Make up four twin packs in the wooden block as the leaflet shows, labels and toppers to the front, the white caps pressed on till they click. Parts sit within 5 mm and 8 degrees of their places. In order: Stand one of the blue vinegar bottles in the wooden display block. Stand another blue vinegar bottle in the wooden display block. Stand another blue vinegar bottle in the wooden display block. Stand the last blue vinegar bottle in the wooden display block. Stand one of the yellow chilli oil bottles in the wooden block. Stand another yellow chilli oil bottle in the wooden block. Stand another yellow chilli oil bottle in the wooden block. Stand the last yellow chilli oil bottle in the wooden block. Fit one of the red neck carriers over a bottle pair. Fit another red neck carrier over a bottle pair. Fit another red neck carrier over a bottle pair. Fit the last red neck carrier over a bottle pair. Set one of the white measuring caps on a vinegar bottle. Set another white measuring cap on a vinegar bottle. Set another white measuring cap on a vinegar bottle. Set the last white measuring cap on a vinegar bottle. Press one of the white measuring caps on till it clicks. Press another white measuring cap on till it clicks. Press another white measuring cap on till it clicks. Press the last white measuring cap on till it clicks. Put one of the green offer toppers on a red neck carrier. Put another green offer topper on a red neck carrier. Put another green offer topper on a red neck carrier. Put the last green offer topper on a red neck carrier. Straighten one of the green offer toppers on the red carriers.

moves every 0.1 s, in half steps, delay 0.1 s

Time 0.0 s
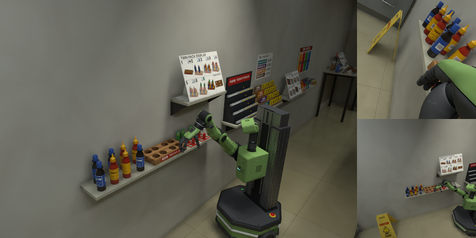C521 R522691616500600500410500457096t515488623i521606624m504606625r487607622e575693670

hold
B500500503
B500500509
B500500519
R502500498 B500500530
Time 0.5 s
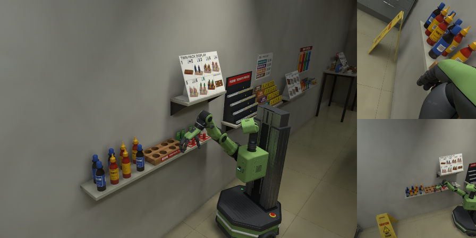C521 R523691615500600500410500456096t515488623i521606624m504606625r487607622e575693670

B500500540
B500500548
B500500556
B500500563
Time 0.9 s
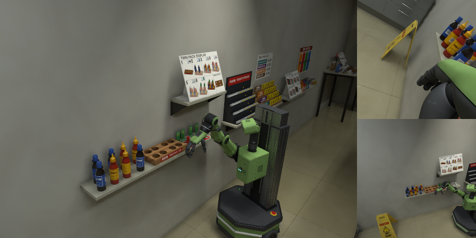C521 R533691599500600500416500445096t515488623i521606624m504606625r487607622e578693662

R502500498 B500500569
B500500575
B500500579
B500500582
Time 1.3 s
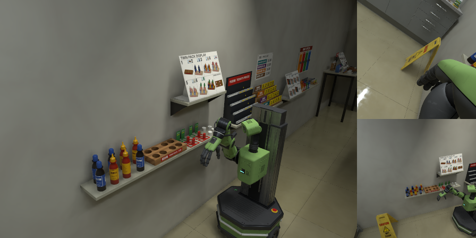C521 R554691577500600500429500429096t515488623i521606624m504606625r487607622e585693648

B500500584
B500500585
B500500584
B500500582
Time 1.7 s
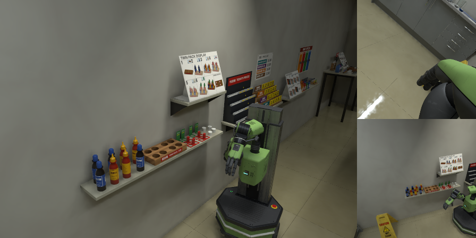C521 R585691557500600500449500414096t515488623i521606624m504606625r487607622e597693633

B500500580
B500500576
B500500571
B500500564
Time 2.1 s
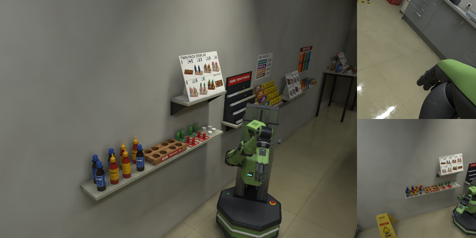C521 R617691545500600500470500405096t515488623i521606624m504606625r487607622e612693622

B500500557
B500500548
B500500540
R497500500 B500500531
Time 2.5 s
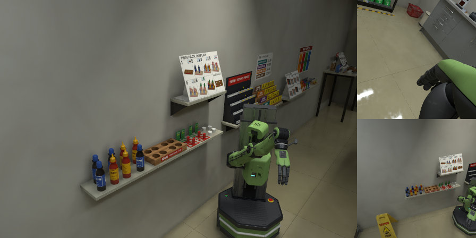C521 R640691541500600500485500401096t515488623i521606624m504606625r487607622e624693616

B500500522
B500500512
R497498500 B501500502
B505500496
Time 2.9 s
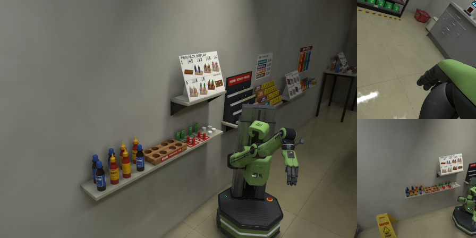C521 R648691541500600500491500400096t515488623i521606624m504606625r487607622e629693614

B511500492
B517500488
B523500484
B528499480
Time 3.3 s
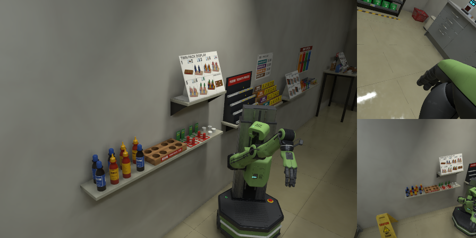C521 R644691536500600500488500401096t515488623i521606624m504606625r487607622e627693611

B534499476
B539499474
B544499472
R499502499 B548499467
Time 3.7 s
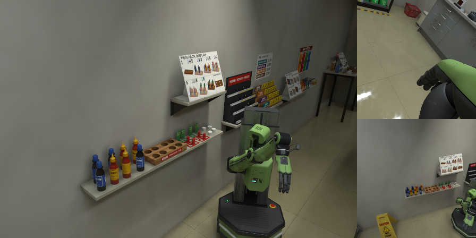C521 R631691522500600500481500402096t515488623i521606624m504606625r487607622e620693599

B553498463
B557498461
B561498459
B564497457
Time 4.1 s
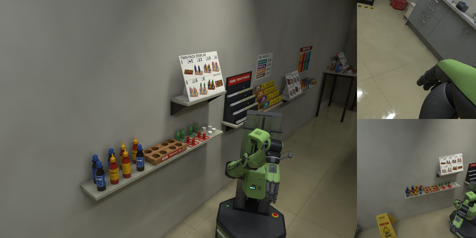C521 R609691503500600500471500404096t515488623i521606624m504606625r487607622e608693581

B567497454
B570497453
R500500500 B572497453
B574496450
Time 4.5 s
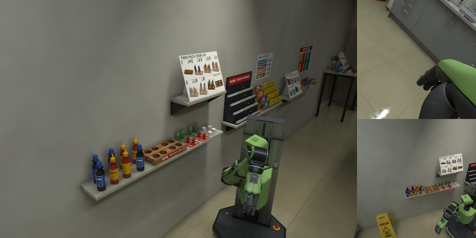C521 R580691482500600500458500409096t515488623i521606624m504606625r487607622e589693560

B576496449
B576496449
B576496450
B577496449
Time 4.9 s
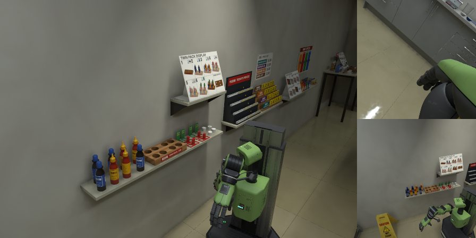C521 R544691464500600500445500417096t515488623i521606624m504606625r487607622e565693540

B577496449
B576496450
B575496450
B573496452
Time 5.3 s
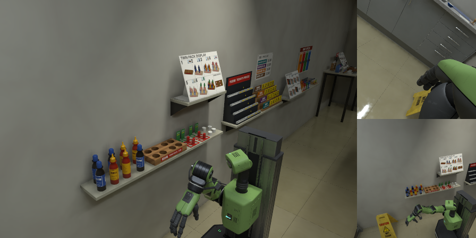C521 R506691451500600500433500426096t515488623i521606624m504606625r487607622e538693523

B570496453
B567497456
B565497458
B562497460
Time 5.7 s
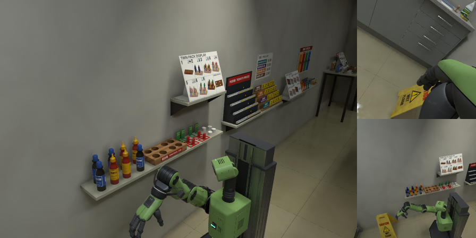C521 R469691445500600500423500436096t515488623i521606624m504606625r487607622e511693511

B558497461
B553498465
B549498468
B545498471
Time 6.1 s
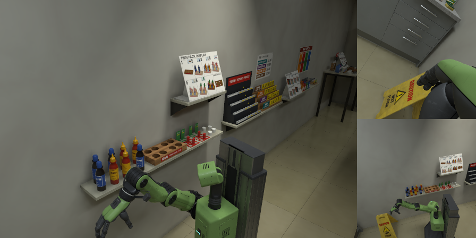C521 R439691444500600500416500445096t515488623i521606624m504606625r487607622e487693505

B540498475
B535499480
B529499484
R502500498 B524499487
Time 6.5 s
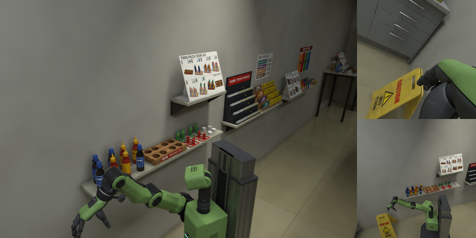C521 R418691445500600500412500452096t515488623i521606624m504606625r487607622e470693502

B518499490
B513499494
B507499497
hold
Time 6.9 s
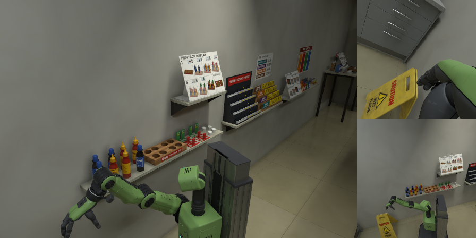C521 R410691445500600500411500454096t515488623i521606624m504606625r487607622e462693501

hold
hold
hold
hold
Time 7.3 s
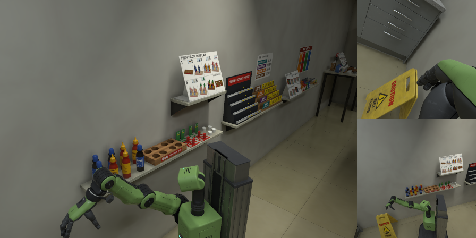C521 R410691445500600500411500454096t515488623i521606624m504606625r487607622e461693500

hold
hold
hold
hold
B500500500
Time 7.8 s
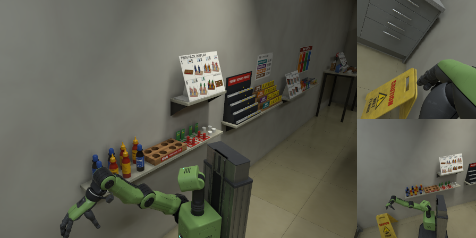C521 R410691445500600500411500455096t515488623i521606624m504606625r487607622e461693500

R500496500
R500490500e500490500
R500482500e500482500
R500476500e500474500
R500470500e500470500
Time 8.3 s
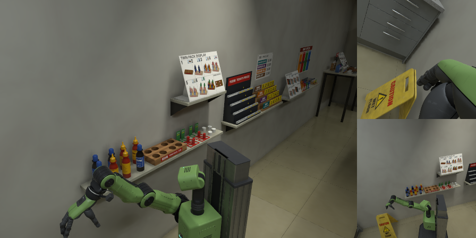C521 R410689445500600500411500455096t515488623i521606624m504606625r487607622e461691501

R500462500e500462500
R500456498e502456500
R500450498e502452502
R500444498e505448503
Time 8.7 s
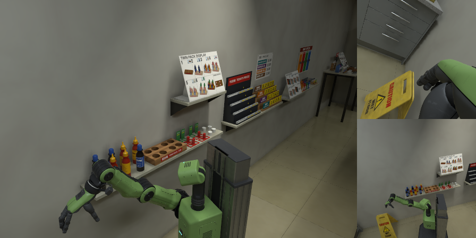C521 R410682445500600500411500455096t515488623i521606624m504606625r487607622e461684501

R500444500e505448503
R500448500e502450502
R498450498e502452502
R498450498e502452502
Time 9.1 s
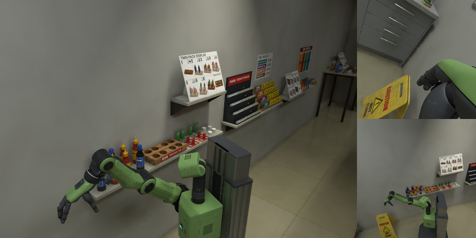C521 R410671445499600499411499455096t515488623i521606624m504606625r487607622e462673501

R500450498e500454500
R500452498e500454500
R497454496e500454500
R498452498e500454500
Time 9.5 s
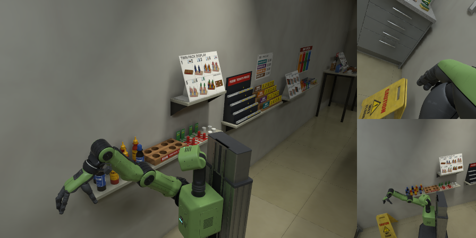C521 R410661445499600499411499455096t515488623i521606624m504606625r487607622e462663501

R500450498e500454500
R500450498e502454500
R500450498e502452502
R498450498e502452502
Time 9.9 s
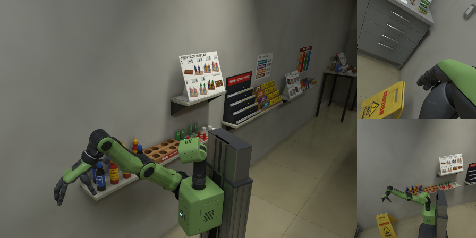C521 R410651445499600499411499455096t515488623i521606624m504606625r487607622e462653501

R498448498e502452502
R498448498e500452502
R500452498e500454500
R500454498e500456500
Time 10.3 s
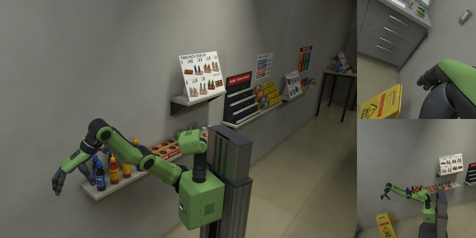C521 R410640445499600499411498455096t515488623i521606624m504606625r487607622e462642501

R500452498e500454500
R498450498e500454500
R500450498e500454500
R498450498e502452502
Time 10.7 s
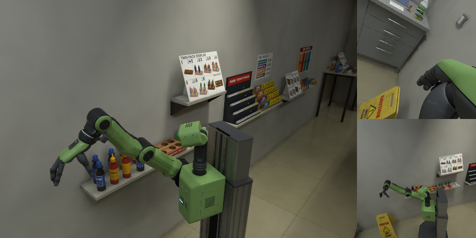C521 R410631445499600499411499455096t515488623i521606624m504606625r487607622e462633501

R500450498e502452500
R500450498e500452502
R500450498e500454500
R498450498e500454500
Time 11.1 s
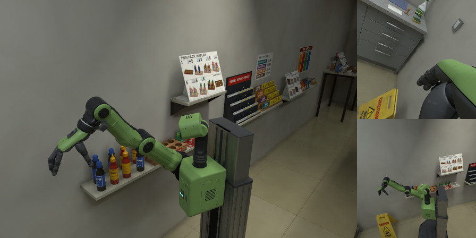C521 R410621445499600499411499455096t515488623i521606624m504606625r487607622e462623501

R498450498e500452502
R498450498e500452502
R500450498e500454500
R500452498e500454500
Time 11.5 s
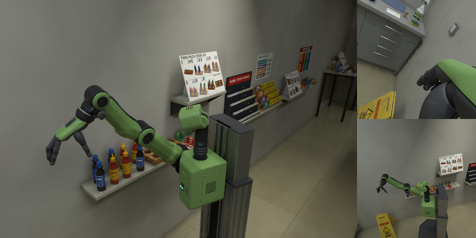C521 R410611445499600499411499455096t515488623i521606624m504606625r487607622e462613501

R500454498e500456500
R498458498e498458498
R498464498e495462497
R500472500e498472498
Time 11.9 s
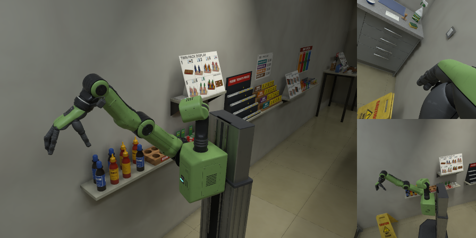C521 R410601445499600500411499455096t515488623i521606624m504606625r487607622e462603501

R500480500e500480500
R502488500e500488500
hold
hold
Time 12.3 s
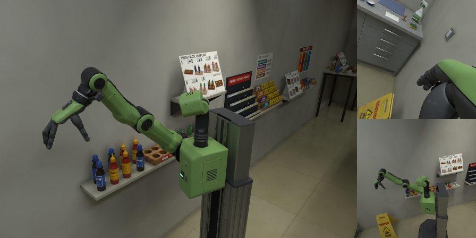C521 R409597445500600500411500455096t515488623i521606624m504606625r487607622e461598500

hold
R500496502
R500492502e500494500
R500486500e500486500
R500478500e500478500
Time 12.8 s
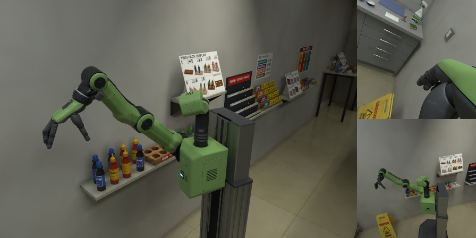C521 R410596445500600500411500455096t515488623i521606624m504606625r487607622e461598501

R500472500e500472500
R500464500e500464500
R500458500e500458500
R500452500e502454502
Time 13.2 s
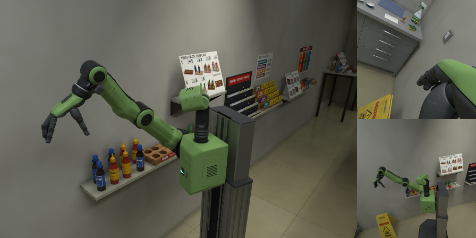C521 R410591445500600500411500455096t515488623i521606624m504606625r487607622e461592500

R500448498e504450501
R500442498e507446503
R500444500e505448503
R500448500e502452502
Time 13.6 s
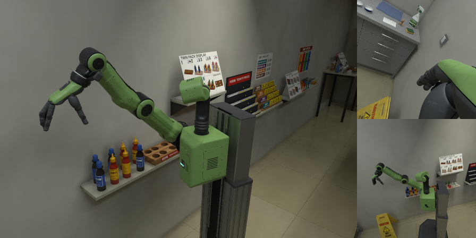C521 R410580445499600499411499455096t515488623i521606624m504606625r487607622e462582501

R498450498e500454500
R497452496e500454500
R498454498e500454500
R500450498e502452500
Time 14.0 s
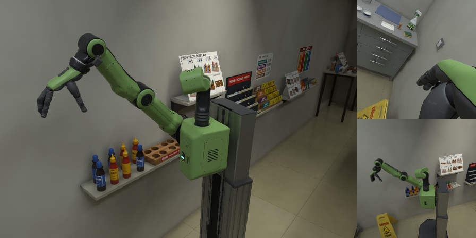C521 R410569445499600499411499455096t515488623i521606624m504606625r487607622e462572501

R500448498e502452502
R500448498e502452502
R500450498e500454500
R498454498e500456500
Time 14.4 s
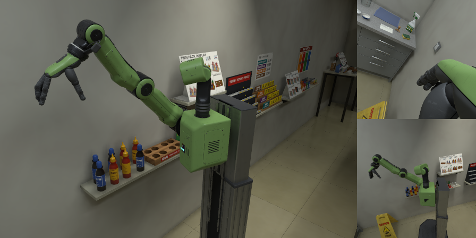C521 R410559445499600499411499455096t515488623i521606624m504606625r487607622e462561501

R498452498e500454500
R498450498e500452500
R500448498e502452502
R500448498e502452500
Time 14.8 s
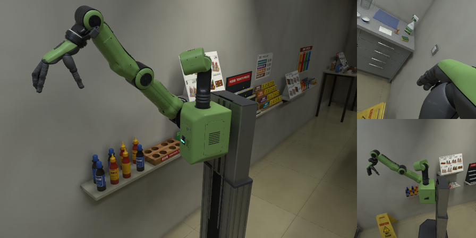C521 R410550445499600499411499455096t515488623i521606624m504606625r487607622e462552501

R500450498e502452500
R500454498e500456500
R500450498e500454500
R498450498e502452502
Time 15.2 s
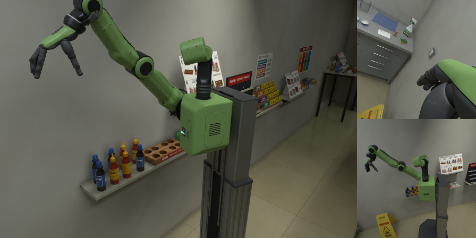C521 R410540445499600499411499455096t515488623i521606624m504606625r487607622e462542501

R498448498e502452502
R500452498e500454500
R500450498e500454500
R498450498e500454500
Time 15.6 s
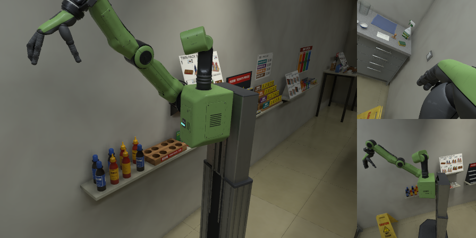C521 R410529445499600499411499455096t515488623i521606624m504606625r487607622e462532501

R498450498e500452502
R500452498e500454500
R500452498e500454500
R500452498e500454500
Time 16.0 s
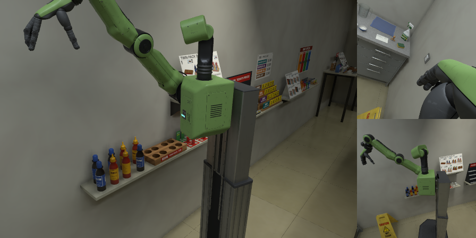C521 R410520445499600499411499455096t515488623i521606624m504606625r487607622e462522501

R498450498e502452502
R498450498e500454500
R500454498e498456500
R500462498e495460497
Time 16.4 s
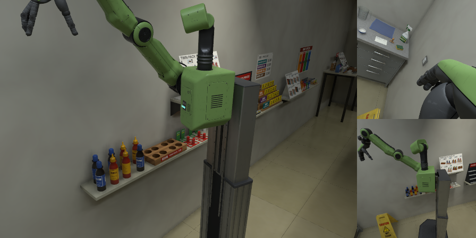C521 R410510445499600499411499455096t515488623i521606624m504606625r487607622e462512501

R500468498e495468497
R500476500e498476500
R500484500e500486500
hold
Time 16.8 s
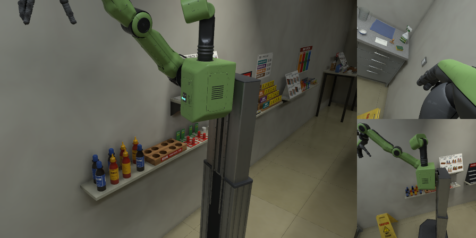C521 R410503445500600500411500455096t515488623i521606624m504606625r487607622e461505500

hold
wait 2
E501503
E509521
E523551
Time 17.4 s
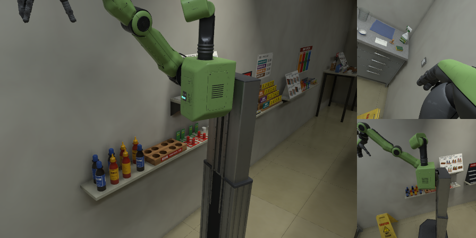C521 R409502445500600500411500455096t515488623i521606624m504606625r487607622e461504500

E537584
E547606
E548610
E541593
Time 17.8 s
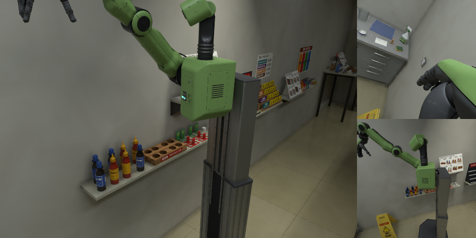C521 R409502445500600500411500455096t515488623i521606624m504606625r487607622e461504500

E526560
hold
hold
hold
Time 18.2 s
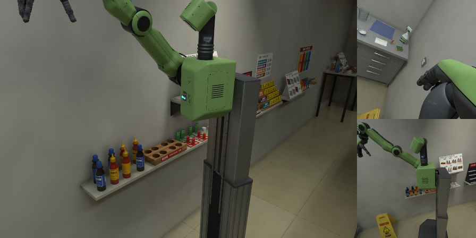C521 R410502445500600500411500455096t515488623i521606624m504606625r487607622e461504500

hold
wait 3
Rr500499500
Ri501500500m501500500r500480501
Ri502500500m502500500r501448487
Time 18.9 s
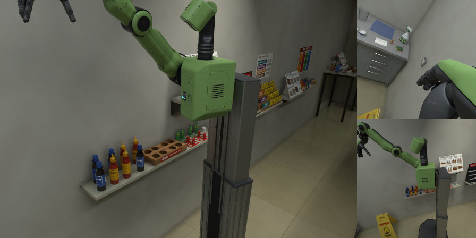C521 R409502445500600500411500455096t515488623i521606624m504606625r487606622e461504500

Rr502437457
Ri502500500r502456447
Rr502484459
Rr501498485
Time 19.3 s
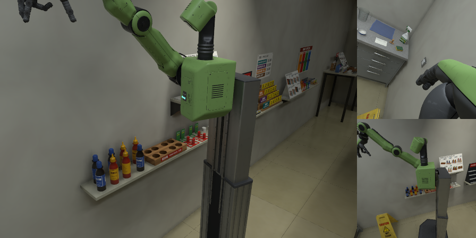C521 R409502445500600500411500455096t515488623i523605624m506606625r489540577e461504500

Rr500500494
R498500504t500504501i500493501m500496500r500500497
R480506514500498500500t500512501i500485501m500488500
R458512529500494498500t500511501i500486501
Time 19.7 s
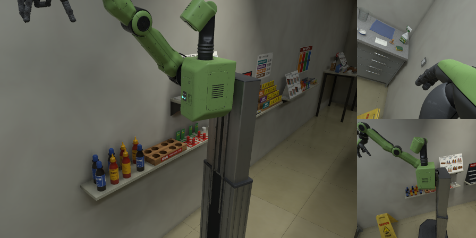C521 R409502445500600500411500454096t515490624i524601625m506604625r490540567e461504501

R434524545502492498500t500513500i500489500m500488500
R419534555502492498500t500512500i500489500m500488500
R415542558500492502500t500513500i500489500m500488500
R419548557499490506500t500514500i500489500m500488500
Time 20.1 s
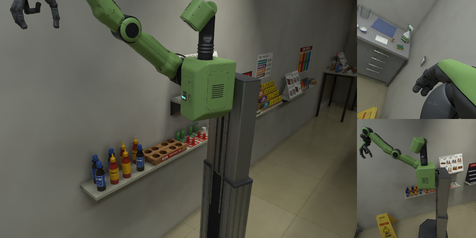C521 R395507455501600501414501450065t515506624i524585626m506588625r490540566e451510503

R421556553499492508500i500495500m501489500
R426562550501494510500t500503500i500496500m501495500
R432568550499496512500t500502500m500496500
R440574551498496514500t500502500i500497500
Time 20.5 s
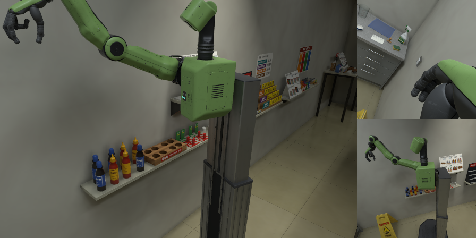C521 R379520466494600500417495445046t515516624i524577626m507577625r490540566e437528507

R449584552500500514500t500510499i499494499m500495499r500500498
R459588554500502514500t500502500i500498500m500498500r500500499
R472592553501504512500t500499500i500501500m500501500r500500501
R480594552501506512500m500502500r500500501
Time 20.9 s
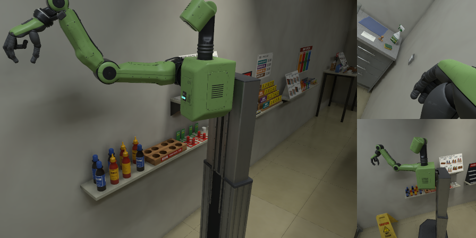C521 R368537477484599499418486445036t515522624i523572625m506573625r490540565e428551511

R490596553501506510500
R496598554503508508500
R502598555503508508500
R506598555503508508500
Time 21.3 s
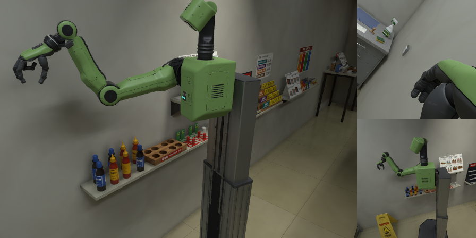C521 R366558488477597501416480449042t515518624i524575626m506575625r490540566e427576517

R510596554505508507500
R512596554505508507500
R516596554505508507500
R518596554507508507500
